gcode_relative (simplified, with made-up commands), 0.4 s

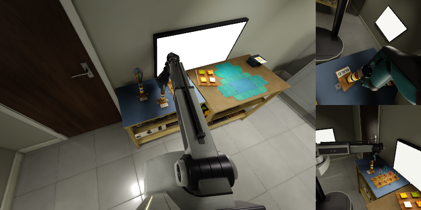R 636 78 187, 0 0 -100, -70 71 0, 14, tips 15 20 122, 15 66 123, 7 32 70, -8 28 64, -17 30 56. Base. Camera 24 166 892, 55 -4 -84, -8 -100 0

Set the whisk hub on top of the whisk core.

G91 G1 X-0.9 Y-0.5 Z-3.6 A0.0 B0.0 C0.0 S0.3
